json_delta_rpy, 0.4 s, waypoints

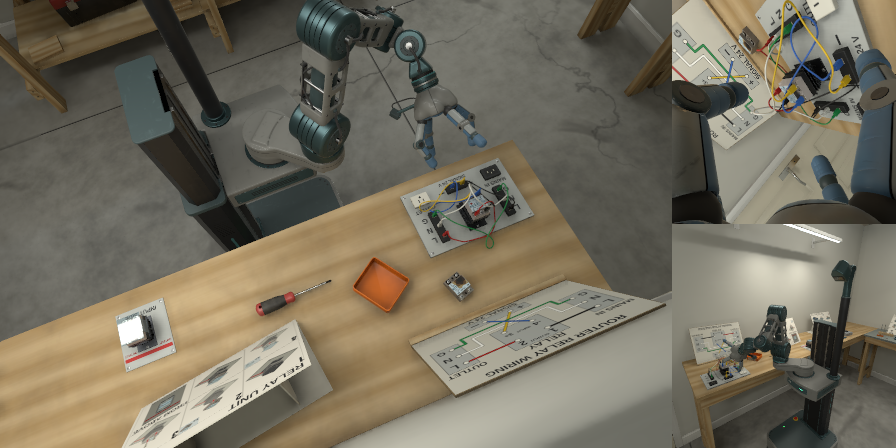R 455 -279 1035, 9 -81 -58, 98 18 -10, 99, tips 0 -60 158, 98 0 155, 0 59 158, -120 0 141. Base. Camera 45 -737 1996, 8 38 -92, 93 -37 -7

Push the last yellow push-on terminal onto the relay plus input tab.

{"arm": {"position": {"x": -14.9, "y": 16.7, "z": 25.0}, "rotation": {"roll": 9.4, "pitch": -0.6, "yaw": 0.1}, "grip": 0.63, "thumb": {"thumb_x": 0.0, "thumb_y": -0.5, "thumb_z": 0.0}, "index": {"index_x": 25.7, "index_y": 0.0, "index_z": -17.8}, "middle": {"middle_x": 0.0, "middle_y": 1.2, "middle_z": 0.0}, "ring": {"ring_x": -3.7, "ring_y": 0.0, "ring_z": -3.7}}, "base": {"forward": -0.5, "left": 0.0, "turn_left": 0.0}}
